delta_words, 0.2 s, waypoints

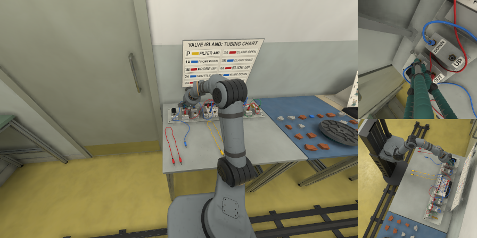R 45 557 716, -21 82 54, 96 29 -6, 14. Base. Head -5 44. Camera 635, 0 69 72, 100 0 0

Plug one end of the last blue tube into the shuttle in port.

R down 7 near 1 tipaway 0 close 14 B500500500
